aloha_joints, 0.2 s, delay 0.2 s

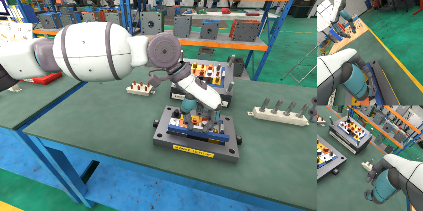R joints 148 78 -95 130 78 -72 45, 624 -301 172, 0 0 -100, 98 18 0, 23, tips 21 37 153, 33 79 155, 9 80 155. L joints 129 46 -88 118 107 -56 -20, 607 -4 91, -2 -4 -100, -3 100 -4, 13, tips 21 -34 152, 24 -80 154, 9 -55 79. Torso joints 281. Base. Camera 261 25 423, 76 23 -61, 29 -96 0
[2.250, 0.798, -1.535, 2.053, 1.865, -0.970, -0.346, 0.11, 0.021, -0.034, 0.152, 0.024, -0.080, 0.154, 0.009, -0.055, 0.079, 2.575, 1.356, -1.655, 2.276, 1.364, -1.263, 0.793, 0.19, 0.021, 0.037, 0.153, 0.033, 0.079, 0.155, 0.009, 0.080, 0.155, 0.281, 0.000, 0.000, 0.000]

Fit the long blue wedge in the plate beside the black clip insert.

[2.220, 0.813, -1.529, 2.055, 1.869, -0.946, -0.370, 0.00, 0.024, -0.053, 0.147, 0.026, -0.061, 0.149, 0.009, -0.055, 0.079, 2.574, 1.357, -1.655, 2.276, 1.364, -1.262, 0.792, 0.19, 0.021, 0.036, 0.153, 0.033, 0.079, 0.155, 0.009, 0.080, 0.154, 0.281, 0.000, 0.000, 0.000]
